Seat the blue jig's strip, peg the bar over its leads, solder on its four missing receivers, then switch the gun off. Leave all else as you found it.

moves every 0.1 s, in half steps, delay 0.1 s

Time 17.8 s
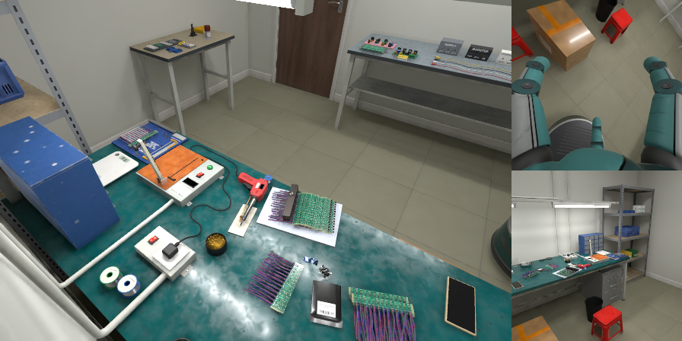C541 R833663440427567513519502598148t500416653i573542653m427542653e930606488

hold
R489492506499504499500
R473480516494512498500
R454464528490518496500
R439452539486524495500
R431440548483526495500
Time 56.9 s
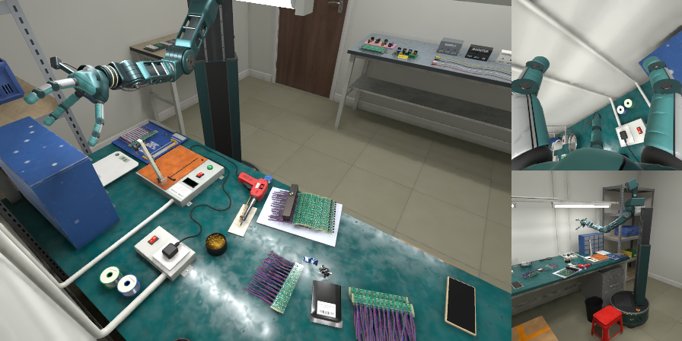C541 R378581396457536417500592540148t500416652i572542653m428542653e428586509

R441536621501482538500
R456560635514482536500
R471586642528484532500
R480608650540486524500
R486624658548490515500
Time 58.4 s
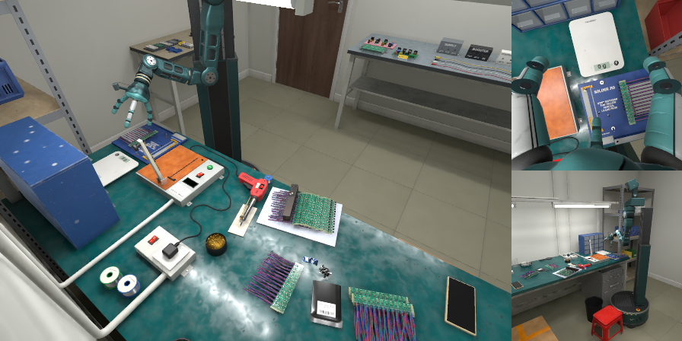C541 R367646505460585466477526594148t500416652i572542653m427542653e440624570

hold
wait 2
R500500500
R500502500
R498514487499498501500
R495530472499496501500
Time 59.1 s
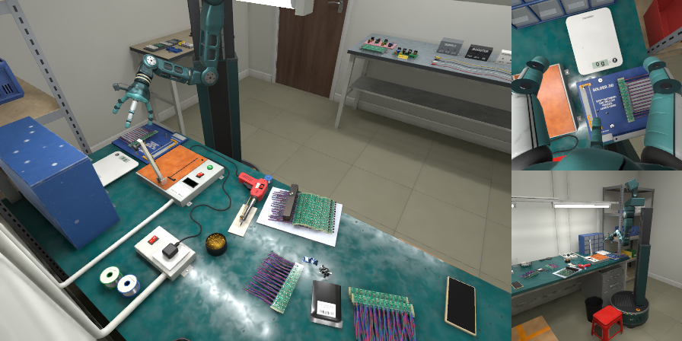C541 R366647505460586467478525594148t500416652i572542653m427542653e440624570

R492546455497494503500
R488560444495490506500
R486566440495490506500
R488566444493490505500
R492556461
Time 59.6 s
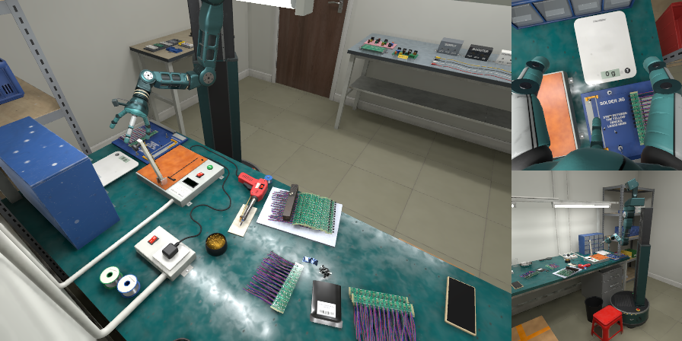C541 R364660493460584463471527592148t500416652i572542653m427542653e437623567

R496546480499496501500
R499526492
hold
hold
hold
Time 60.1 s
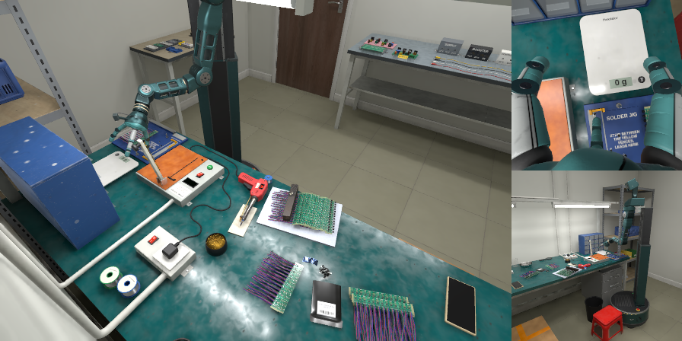C541 R363670487460582459467528590148t500416652i572542653m427542653e434622564

hold
R497510497
R494518495
R493522493
R493524493
R496522496
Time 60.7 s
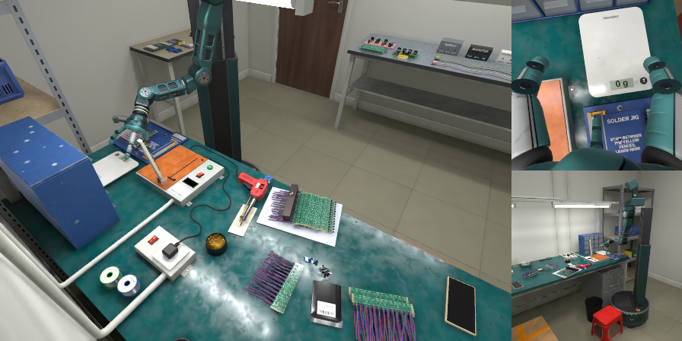C541 R362673486460582459467528590148t500416652i572542653m427542653e433621563

R499518499
R500510500499500501500
hold
hold
hold
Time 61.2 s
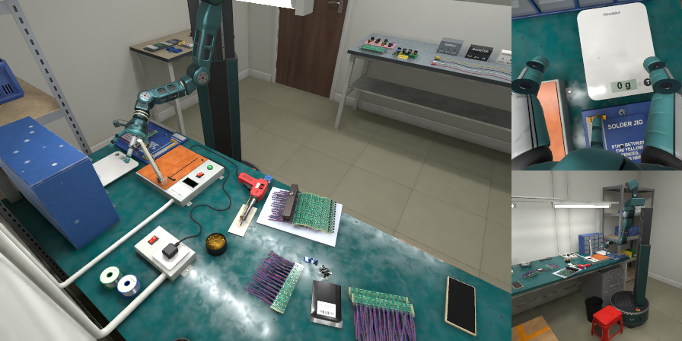C541 R361677486460582459467529590148t500416652i572542653m428542653e432621562

R504502498m499501499
R507502498
R510502498m498501499
R511502499
R511502499
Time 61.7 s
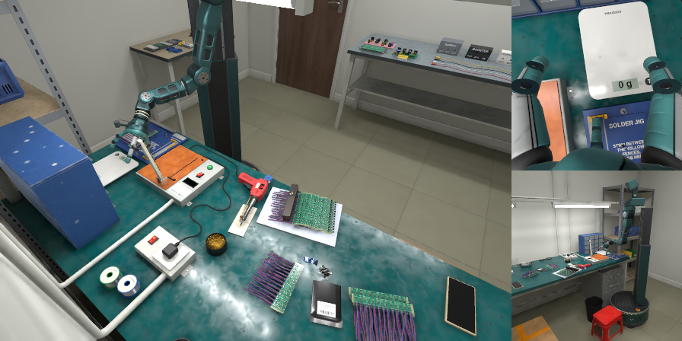C541 R363677485460582459467529590148t500416652i572542653m428541653e433621562

R510502501m497502499
R510502501
R510502498
hold
R503500500
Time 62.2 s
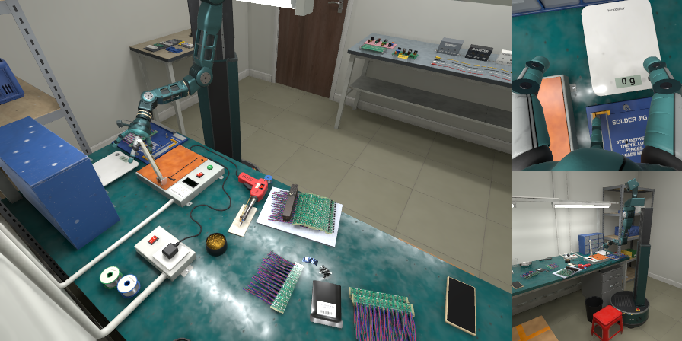C541 R365677486460582459467529590148t500416652i572542653m427542653e435622563

R503482503m501500500
R505468507
R509464511
R511470512
R507484507
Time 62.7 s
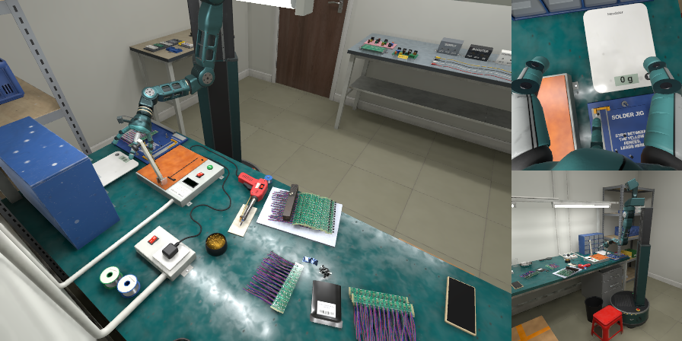C541 R366673486460582459467529590148t500416652i572542653m427542652e437623565

hold
hold
hold
hold
hold
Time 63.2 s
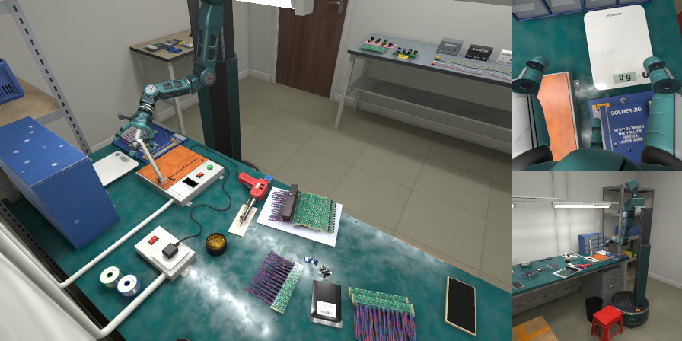C541 R368670488460582459467529590148t500416652i572542653m427542652e438623566

hold
R493484499
R484474497
R483494498
R487520499
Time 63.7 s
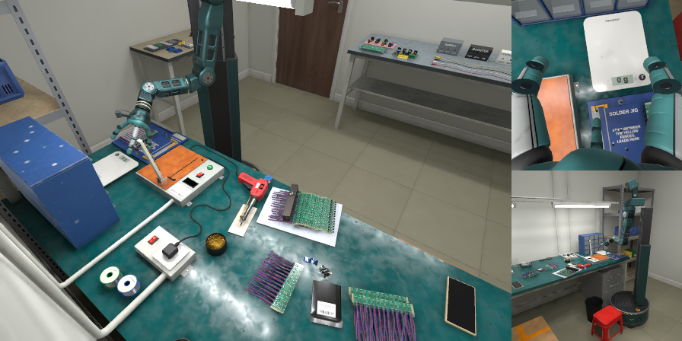C541 R365667487460582459467529590148t500416652i572542653m427542652e437623565

R493520499
hold
hold
R501500501
hold
hold
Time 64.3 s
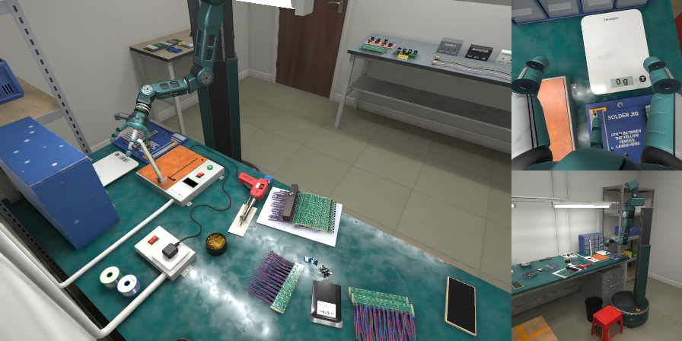C541 R364670487460582459467529590148t500416652i572542653m427542652e436622565

R497508497500498500500
R494518495
R491522492
R492524491
R495522493
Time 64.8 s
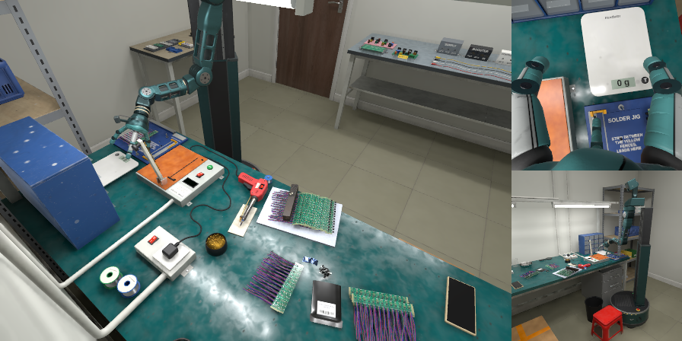C541 R363673486460582459466529590148t500416652i572542653m427542652e434622563

R499520499
hold
R500502500
hold
hold
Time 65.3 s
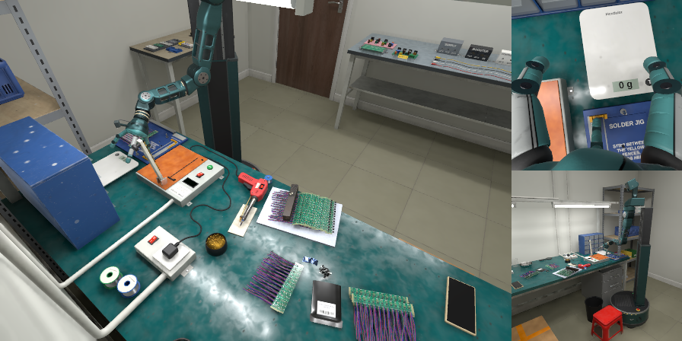C541 R362677485460582459466529590148t500416652i572542653m427542652e432621562

hold
R504500501
R509500502
R509502502
R509502502
R509500502
R509500502
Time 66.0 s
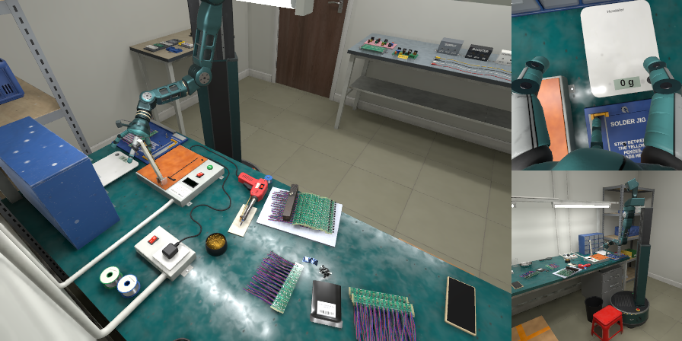C541 R364677486460582459466529590148t500416652i572542653m427542652e434622563

hold
R503498500
R503482503
R507466507
R512466513
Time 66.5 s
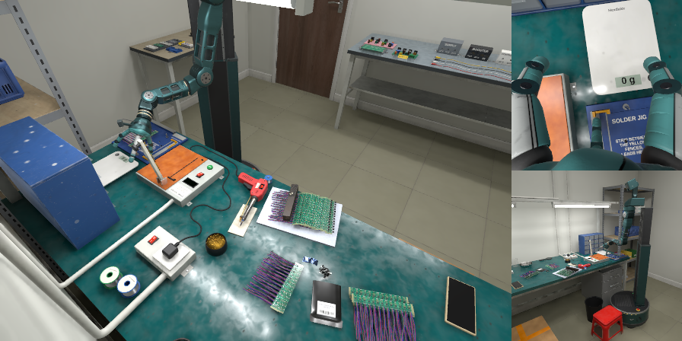C541 R366676486460582459466529590148t500416652i572542653m427542652e435622564

R515472516
R510484509
R503494503
hold
hold
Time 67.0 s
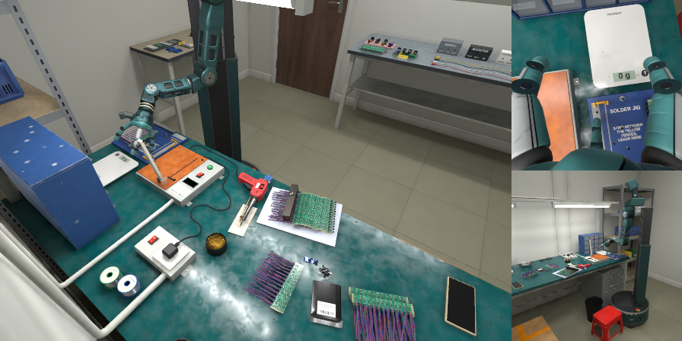C541 R368670489460582459466529590148t500416652i572542653m427542652e439623567

hold
hold
R501500501t500506500i496498499m505497500
R501502501501500499500t500512500i491495499m510494500
R503504503t500512500i490494500m511494500
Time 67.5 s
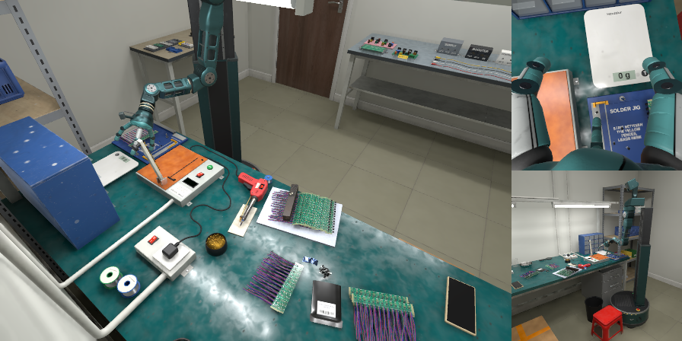C541 R368670489460582459466529590144t500420653i570540653m430540653e439623567

R503504503501500499500t500509500i490494500m510494500
R503502503t500506500i490494500m510494500
R503502503501500499500t500504500i490494500m510494500
R503502503t500505500i490494500m510494500
R503502503503500500500t500507500i490494500m510494500
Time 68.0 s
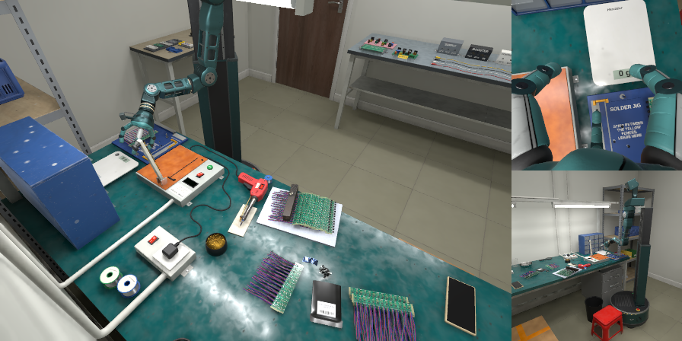C541 R369671490461583460467528590112t500433653i555532653m445531652e439623567

R503502503t500508500i490494500m510494500
R503502503501498499500t500509500i490494500m510494500
R503502503t500509500i490494495m510494495
R500502503t500509500i490494491m510494491
R502504504501500499500t500508500i490494486m510494486
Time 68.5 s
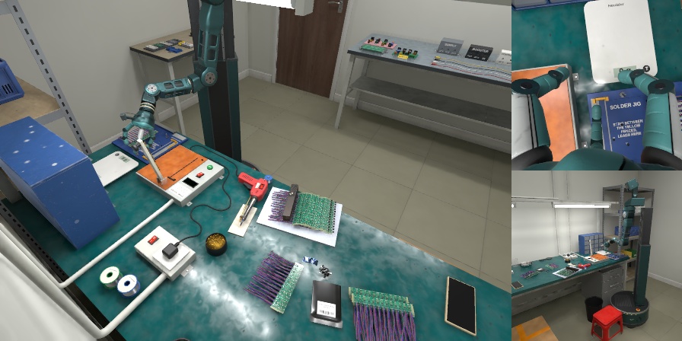C541 R370671490462584461466527590076t500446653i537521650m463521650e439623567

R503504503t500511497i490494489m510494489
R503502503503500500500t500512491i490494493m510494493
R503502503t500512488i491495497m509495497
R503502503t500511488i491495499m509495499
R503502503501500499500t500510492i489494500m510494500
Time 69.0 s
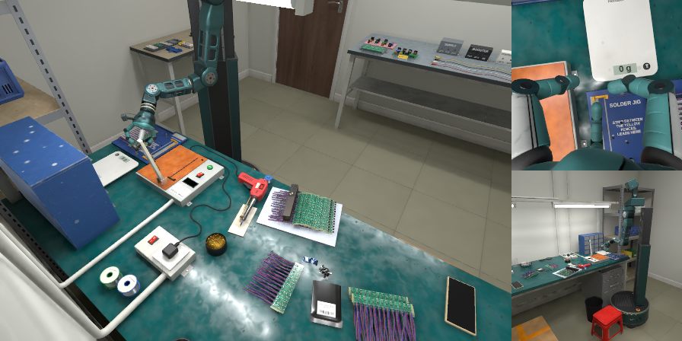C541 R370672491463585462466526590040t500464642i522513637m478512637e440623567

R503502503t500508496i496497500m504498500
R501502501t500506499i495497500m505497500
R503504503501498499500t500505500
Rt500504500
R503502503503500497500t500507500
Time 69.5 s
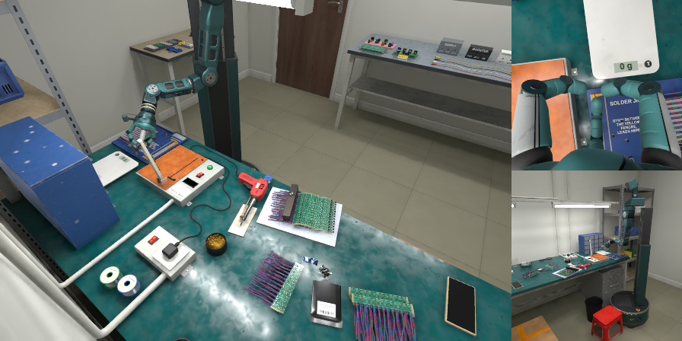C541 R371673492464585463466525591020t500476637i513508637m487508637e440623568

R503502503505500497500t500506500
R503502503505498497500t500506500
R503502503505498497500t500501499i498499499m502499499
R503504503504498496500t500503497i494497496m506497496
R503504503504498496500t500501499i499499499m501499499
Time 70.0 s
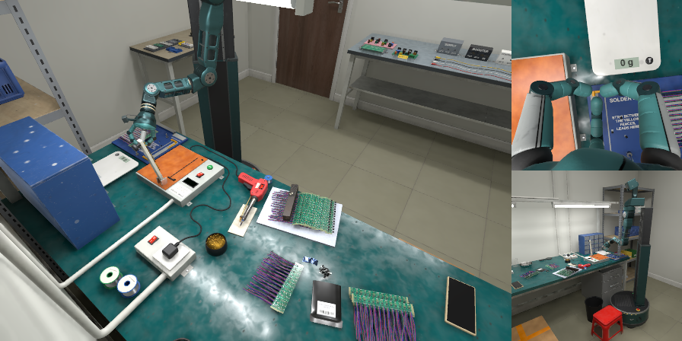C541 R372674493466588466466522591013t500483636i512507637m488507637e439623567

R502504504505498497500t500502501i502501501m498501501
R502502504505498497500
R503502503504498496500
R503502503504498496500
R503504503505498497500
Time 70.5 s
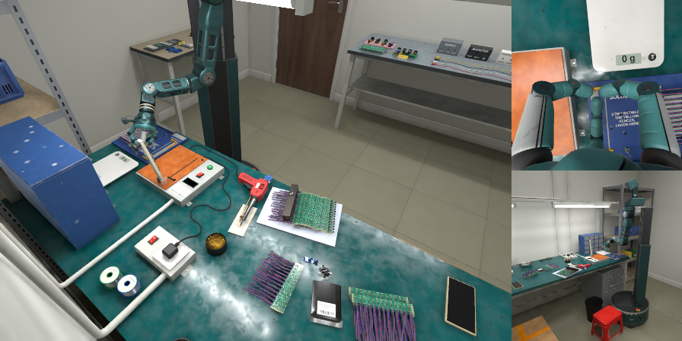C541 R373675494470590469465520591012t500485636i512507636m488507636e438623566

R503504503505498497500
R504504504
R503502503504500496500
R503502503505498497500
R503502503505498497500
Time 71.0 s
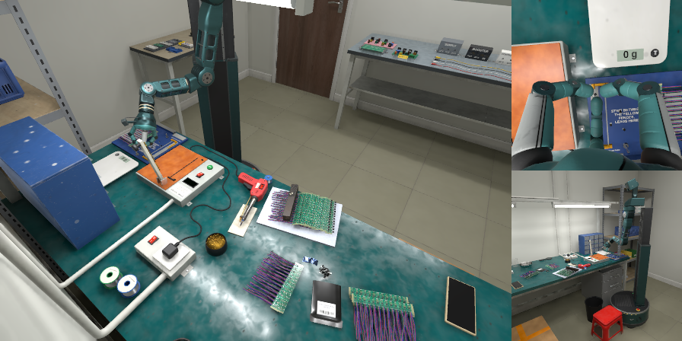C541 R374675495474593473464517592012t500485636i512507636m488507636e436623565

R503504503504498496500
R503504503504498496500
R503504503505498497500
R503502503505498497500
R503502503505498497500
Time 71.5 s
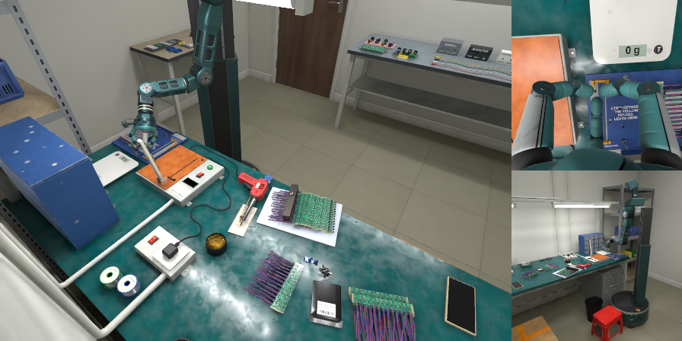C541 R375677496477595477463514592012t500485636i512507636m488507636e435622564

R503508505508498494500
R509526511523490480500
R514542515535484467500
R510544509531488471500
R504538504519492482500
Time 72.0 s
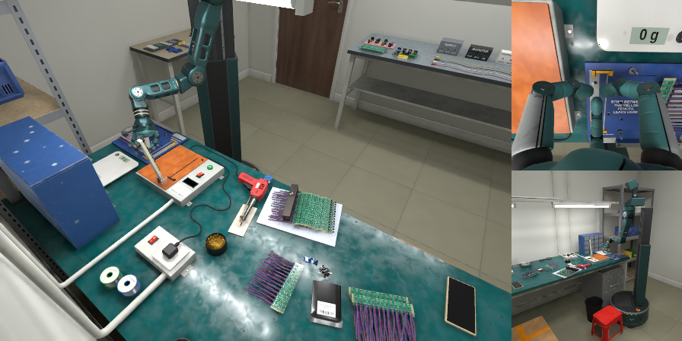C541 R377682499492599491457504590012t500485636i512507636m488507636e427619558

R501522501
hold
hold
hold
hold
